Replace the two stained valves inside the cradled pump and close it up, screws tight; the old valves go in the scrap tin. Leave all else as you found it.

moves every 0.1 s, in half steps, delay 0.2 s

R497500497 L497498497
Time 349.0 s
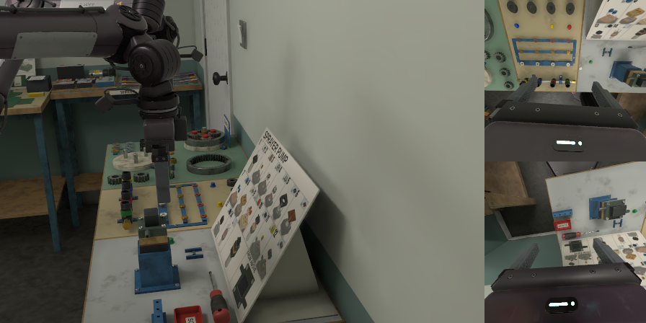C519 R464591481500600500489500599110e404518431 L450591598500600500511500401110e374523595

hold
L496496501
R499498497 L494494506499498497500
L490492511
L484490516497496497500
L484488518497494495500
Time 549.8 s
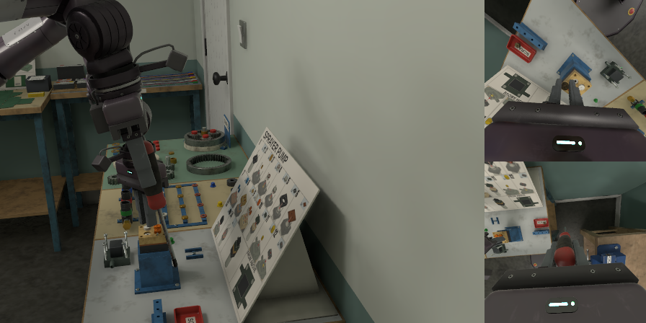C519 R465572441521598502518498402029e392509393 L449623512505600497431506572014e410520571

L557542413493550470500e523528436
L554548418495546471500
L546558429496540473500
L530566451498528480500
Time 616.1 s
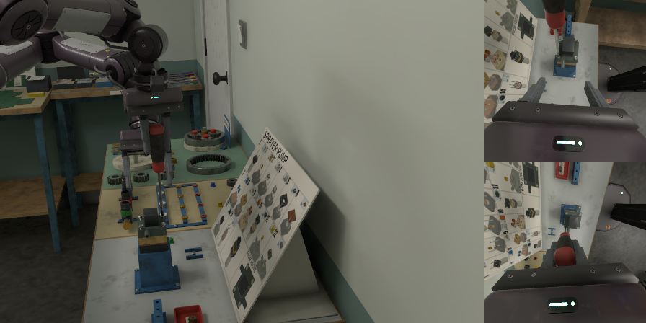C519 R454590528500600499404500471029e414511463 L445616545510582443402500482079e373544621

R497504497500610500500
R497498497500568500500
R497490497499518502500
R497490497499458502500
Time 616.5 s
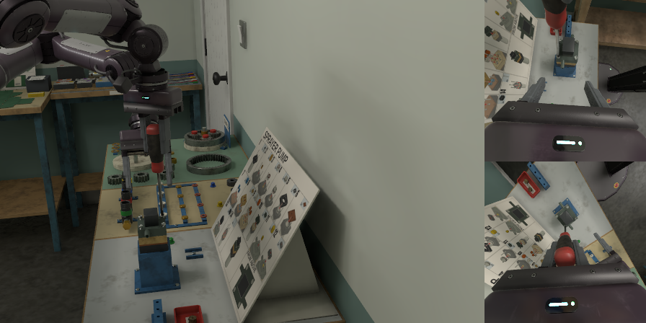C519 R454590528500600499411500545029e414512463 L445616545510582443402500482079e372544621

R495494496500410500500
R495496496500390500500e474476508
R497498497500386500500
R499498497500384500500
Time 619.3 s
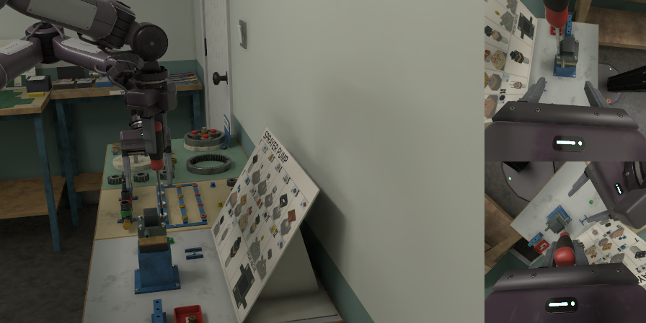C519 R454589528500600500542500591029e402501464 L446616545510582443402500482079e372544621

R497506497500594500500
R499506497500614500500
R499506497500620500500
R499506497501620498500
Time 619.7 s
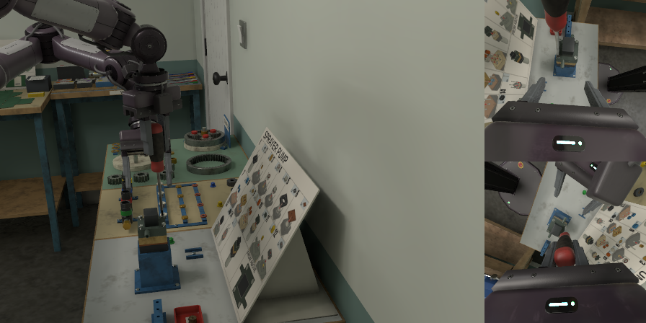C519 R454590528500600500579500562029e405503464 L445616545510582443402500482079e372544621

R497506497499620497500
R497506495500620500500
R499506496500620500500
R499506496498620499500e517522507
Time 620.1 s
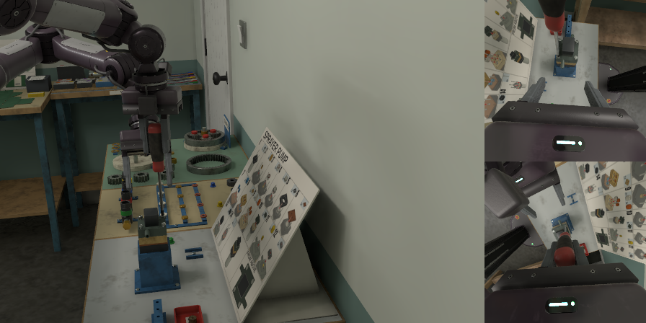C519 R454590528500600500597500477029e410507463 L445616545510582443402500482079e373544621

R497506495499620497500e505512510
R497506495499618497500e501506509
R497506495498618499500e501506511
R497506495498620499500e500504513
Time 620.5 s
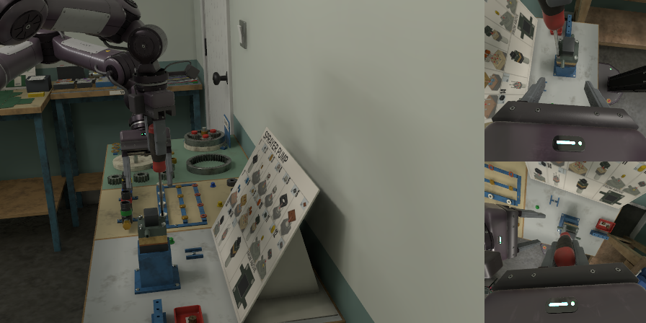C519 R454590528500600500543500410029e414511462 L445616545510582443402500482079e372544621

R497506495498620499500e499504510
R497506495498620499500e499504510
R497506495498620499500e499506510
R497506495498620499500e501508511
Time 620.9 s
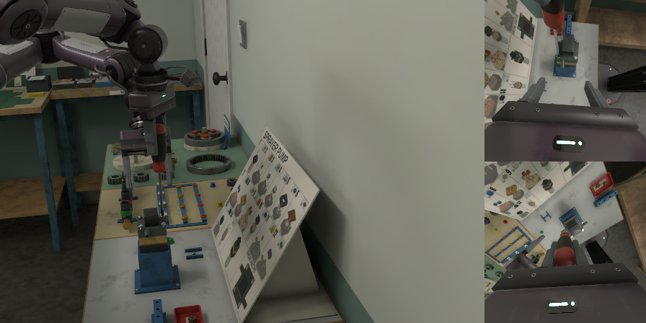C519 R454590528500600499457500410029e414511463 L445616545510582443402500482079e373544621

R497506497498622499500e499506508
R495506496498622499500e499504508
R495506496500616500500e504508506
R497506497500588500500e505508504
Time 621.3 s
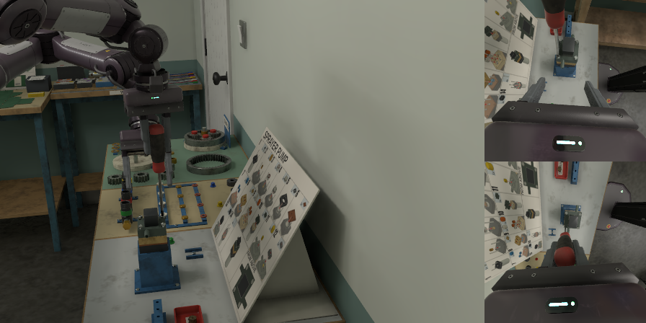C519 R454590528500600499403500477029e413511463 L445616545510582443402500482079e372544621

R499498497500468500500e500502506
hold
hold
hold
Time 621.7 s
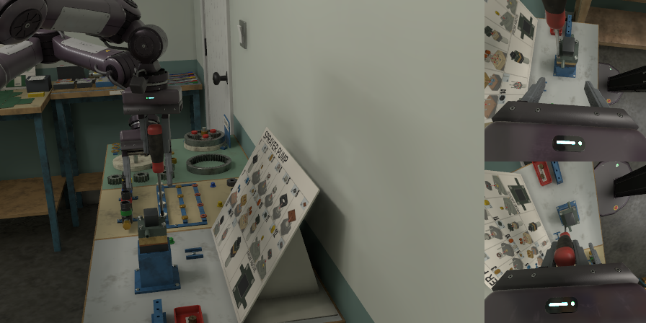C519 R454590528500600499400500496029e413511463 L446616545510582443402500482079e372544621

hold
R497502497501528498500e501504503
R496506494501552498500e504506501
R496506494500540500500
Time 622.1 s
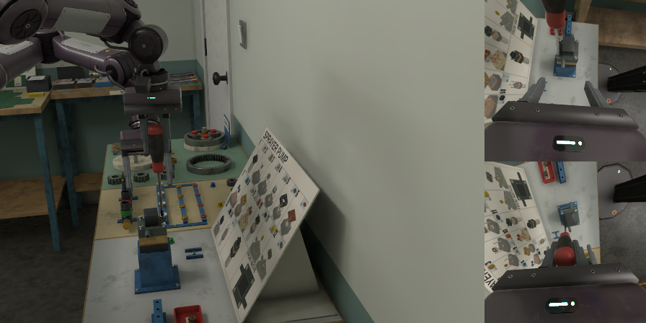C519 R454590528500600499400500497029e413511463 L445616545510582443402500482079e372544621

R497506497500514500500
R497508497499496502500
R497504497499484502500
R497494497
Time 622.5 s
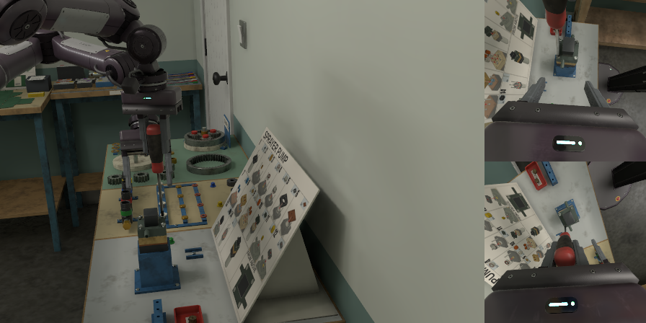C519 R454590528501600499402501518029e414511462 L445616545510582443402500482079e372544621

R497482497500486500500
R497472497500452500500
R495472496500414500500
R494476498500396500500
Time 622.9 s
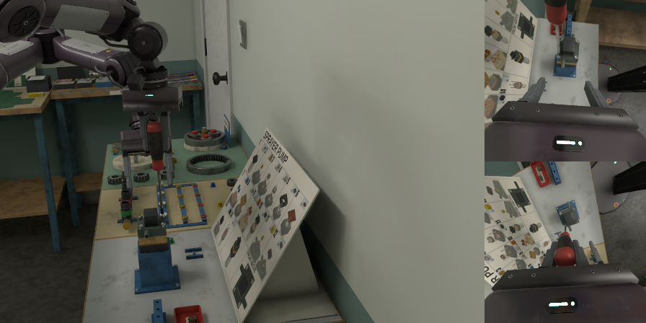C519 R454588528500600499400500504029e412510463 L446616545510582443402500482079e372544621

R497478497500392500500
R497480495500392500500
R496482492500394500500
R490488486500394500500
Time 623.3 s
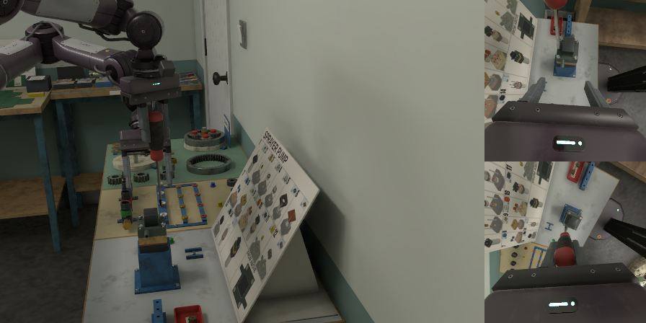C519 R454583528500600499426500432029e406504464 L445616545510582443402500482079e372544621

R486494479500392500500
R480498470500392500500
R477498467500392500500e490484472
R477498467500394500500e498488468
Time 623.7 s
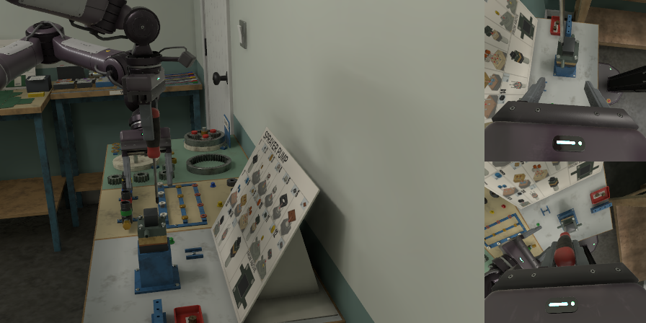C519 R452581526501600499489499401029e400499462 L446616545510582443402500482079e372544621

R477500467500394500500e498490468
R478500470500392500500e499492470
R479498472500392500500e504496474
R484500478500392500500e506500481
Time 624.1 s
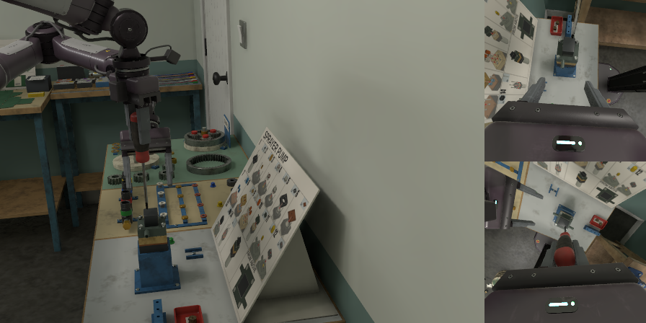C519 R448581519502600500564499424029e397495454 L446616545510582443402500482079e372544621

R490502486500392500500e505502491
R494508494498392499500e508506501
R497510497498392499500e508506507
R499514497499392502500e508504509
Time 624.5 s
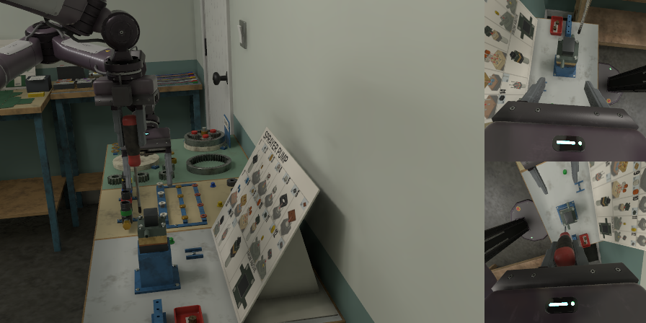C519 R445582515501600501600499505029e397494448 L445616545510582443402500482079e372544621

R499514497500392500500e508504507
R497514497500392500500e501502509
R497512497500400500500
R497508497500436500500
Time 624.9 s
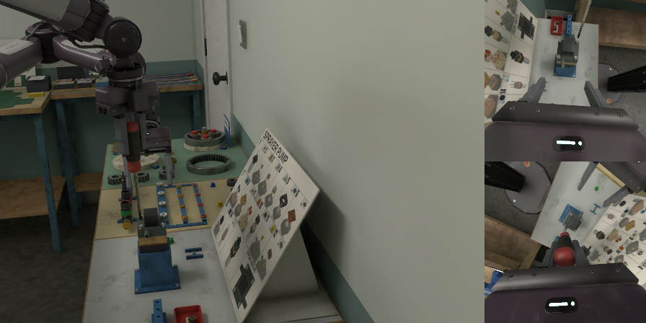C519 R445585515500600501564499577029e399494449 L446616545510582443402500482079e372544621

R496506499
R499504497
R499502497
hold
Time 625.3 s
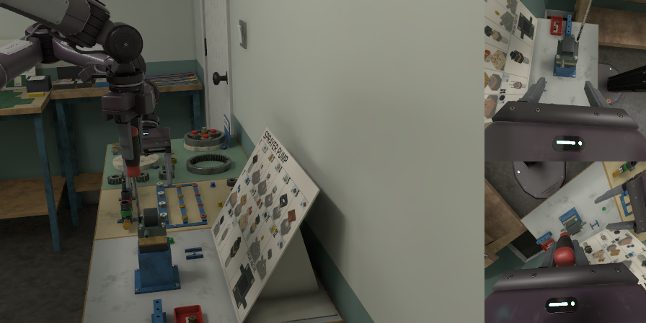C519 R445587515500600501530500595029e397493450 L445616545510582443402500482079e372544621

hold
hold
R497508497500498500500
R499514497500506500500
R499512497500550500500
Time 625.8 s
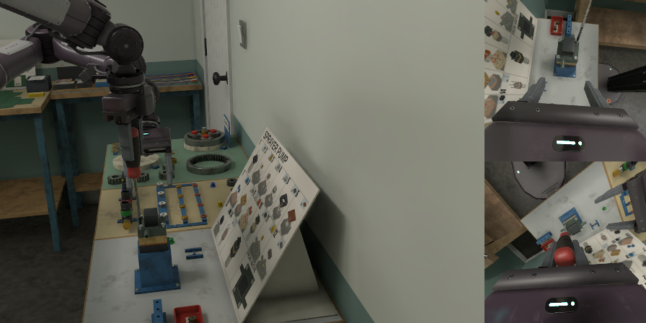C519 R445587515500600501531499595029e397494450 L446616545510582443402500482079e372544621

R499508497500594500500
R501508498502614501500
R501510498502620501500
R499508497503620499500
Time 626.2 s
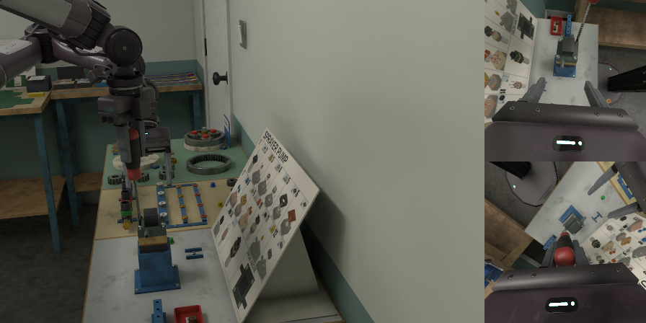C519 R445588515500600500562500579029e400495450 L445616545510582443402500482079e372544621

R499506497501618498500
R499506496501618498500
R499506496503620499500
R499506496501620498500
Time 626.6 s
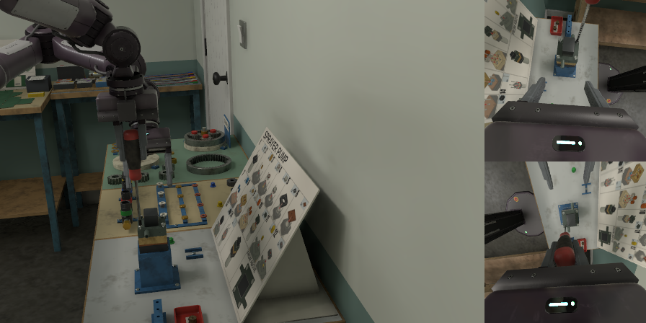C519 R445589515501600500600499501029e408500447 L445616545510582443402500482079e373544621

R499506496500620500500
R499506496500620500500e516516503
R499506496500620500500e504506508
R497506497501620498500e502504507
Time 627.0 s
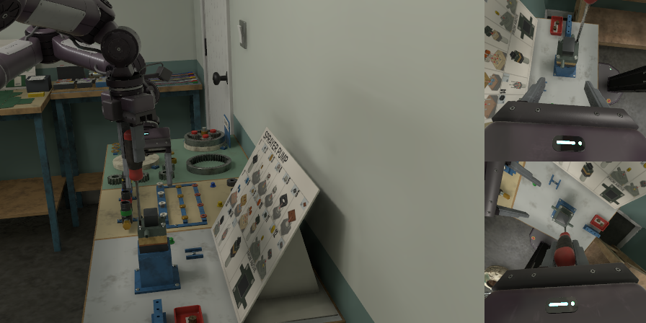C519 R445589515501600500563499423029e414506445 L445616545510582443402500482079e372544621

R497506497499618497500e501502509
R499506497500618500500e501502509
R499506496500620500500e504504508
R499506497500620500500e502504507
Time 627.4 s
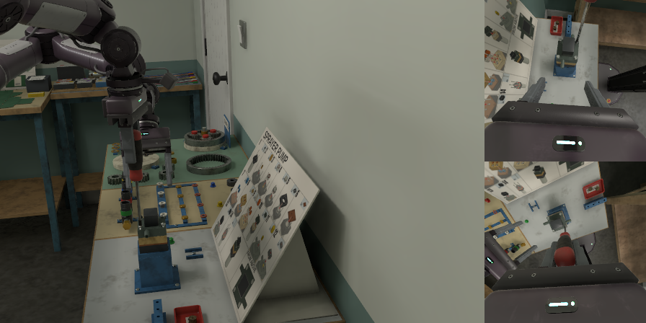C519 R445589515501600499479500402029e414506445 L445616545510582443402500482079e372544621

R499506497500620500500e502502507
R497506497500618500500e505506504
R497506497500618500500e506506502
R499506497500620500500e503504503
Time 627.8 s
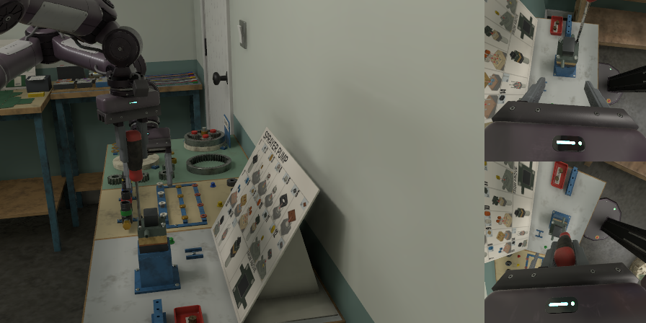C519 R445589515500600499410500455029e414506446 L445616545510582443402500482079e372544621

R499506497502612501500e506508500
R497498497502570501500
R497492497500518500500e506506500
R499490497500456500500e496496505
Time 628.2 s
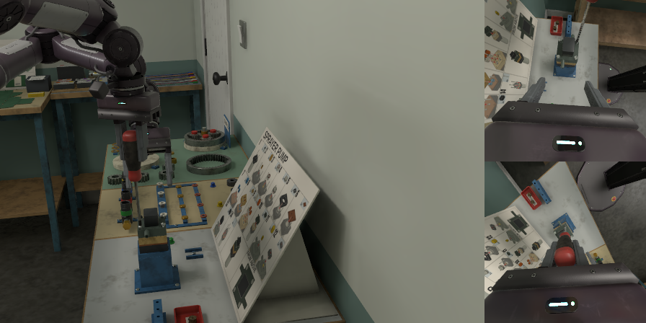C519 R445589515500600499405500530029e414506446 L445616545510582443402500482079e372544621

R499494497500408500500e482484509
R495496496500388500500
R497496497500386500500
R499498497500386500500e472476514
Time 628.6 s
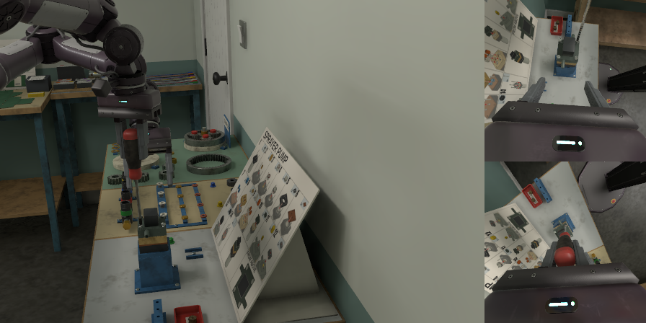C519 R445588515500600499403500526029e413505446 L446616545510582443402500482079e372544621

R499500497500386500500
R499498497500386500500
R499498497500386500500
R497498497501386498500e469480513
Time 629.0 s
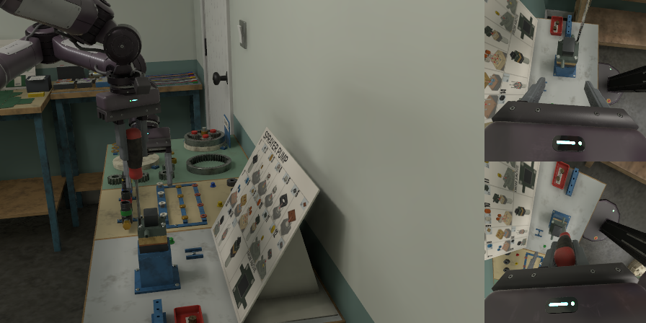C519 R445588515500600499424499435029e407500448 L446616545510582443402500482079e372544621

R497498497501384498500
R497498495500384500500e482490509
R499498497500386500500e498500506
R501500498500386500500e506504502
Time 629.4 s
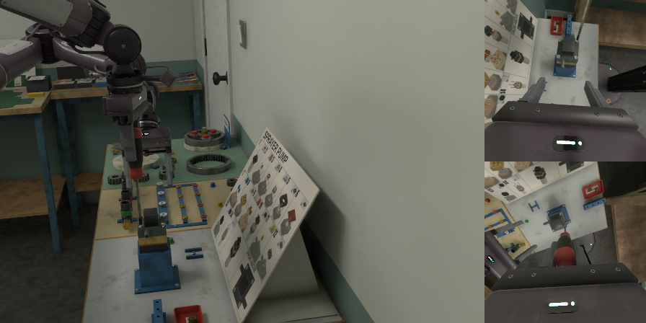C519 R445588515501600499502499400029e400495450 L446616545510582443402500482079e372544621

R499498497500386500500e506504502
R497498497500386500500e504502501
R497498497500386500500e503502503
R497498497500384500500e503502505
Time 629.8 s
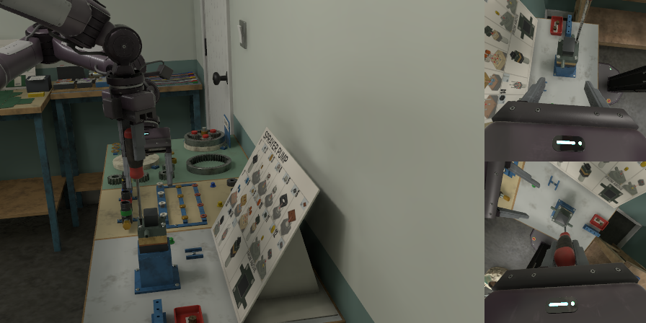C519 R445588515501600500577499437029e399495449 L446616545510582443402500482079e372544621

R497498497500384500500e503502505
R499498497500384500500e504504506
R499498497500386500500e504504506
R497500497500386500500e504504508
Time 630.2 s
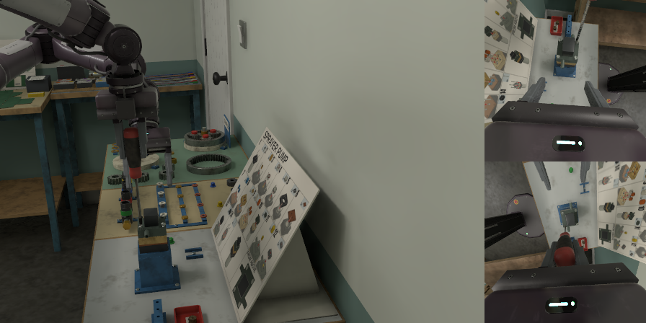C519 R445588515501600501598499519029e399495449 L445616545510582443402500482079e372544621

R497500497500392500500e504504508
R497506497500434500500
R497512497500484500500
R498510499500544500500
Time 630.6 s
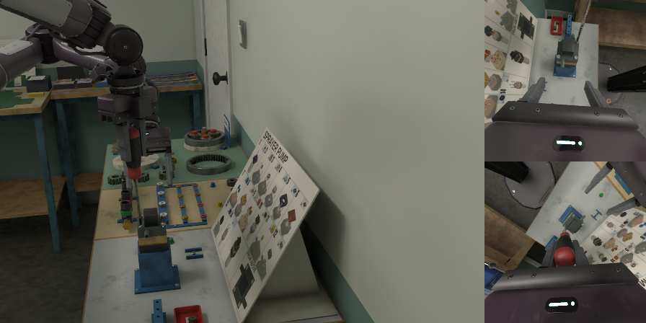C519 R445588515500600501559499581029e399495449 L446616545510582443402500482079e372544621

R498506499500592500500
R499506497500612500500
R499506497502618501500
R499506497503618499500
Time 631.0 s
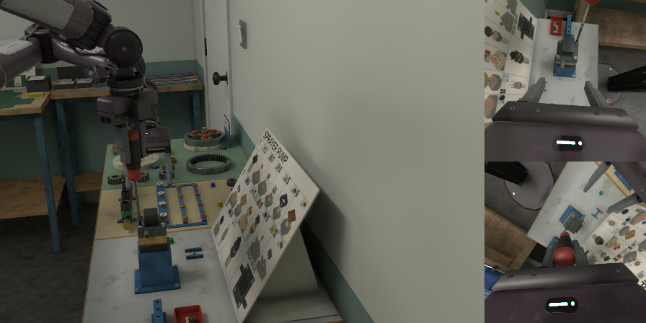C519 R445589515500600500570500571029e402497449 L445616545510582443402500482079e372544621

R499506497501616498500
R499506497501618498500
R499506497500618500500e528524497
R499506496500618500500
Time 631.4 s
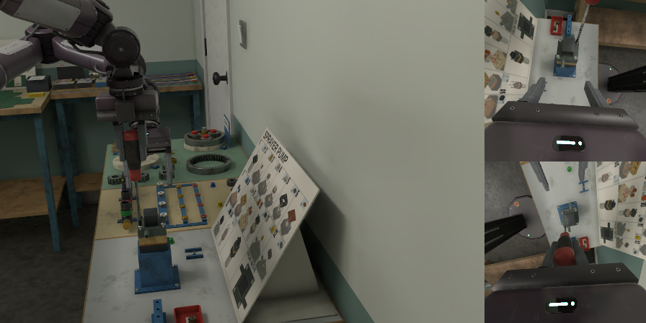C519 R445589515501600500600499493029e409501446 L445616545510582443402500482079e372544621

R499506496501618498500e523524499
R499506496501616498500e510512501
R499506496501616498500e502502507
R499506497500618500500e502504507
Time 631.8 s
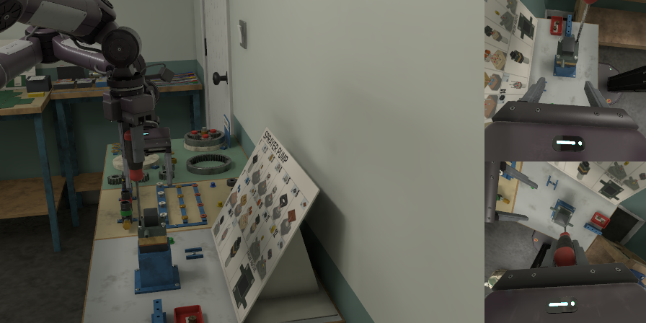C519 R445589515501600500558499418029e414506445 L445616545510582443402500482079e372544621

R499506497500618500500e504506508
R497506497498618499500e504506506
R497506497500618500500e502502507
R497506495500616500500e501502504
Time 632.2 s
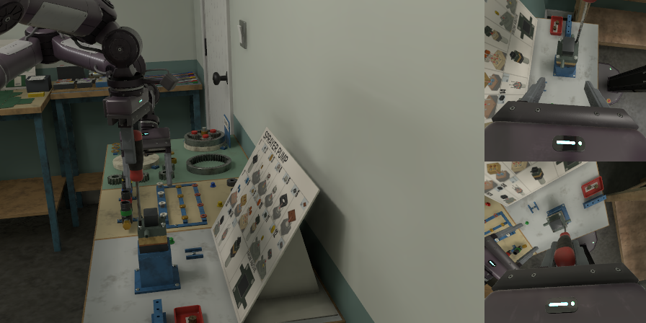C519 R445589515500600499475500403029e414506446 L445616545510582443402500482079e372544621

R497506497500616500500e504506506
R497506497500618500500e503504505
R497506497500618500500e505506504
R497506497500616500500e508508502
